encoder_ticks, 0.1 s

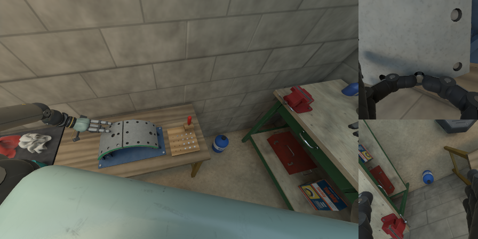R joints 134 -12 93 116 74 41 72, 358 -490 1360, 0 0 -100, 0 100 0, 126, tips 0 -75 145, 23 74 147, 0 74 147, -23 74 147. L joints 64 79 -109 68 -31 48 9, 421 534 960, 23 -60 -77, -3 78 -62, 6, tips 0 14 129, 23 -88 141, 0 -9 130, -23 -86 141. Torso joints 937. Base. Head 10 56. Camera 124 14 1651, 55 10 -83, 17 -98 0
3568,1917,3110,3362,2895,2510,2863,126,0,-75,145,23,74,147,0,74,147,-23,74,147,2779,2945,802,2823,1694,2597,2148,6,0,14,129,23,-88,141,0,-9,130,-23,-86,141,937,0,0,2048,2161,2685

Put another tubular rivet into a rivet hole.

3568,1917,3110,3362,2895,2510,2863,126,0,-75,145,23,74,147,0,74,147,-23,74,147,2772,2940,805,2824,1703,2593,2155,0,0,11,127,23,-93,137,0,-5,127,-23,-86,141,937,0,0,2048,2160,2685
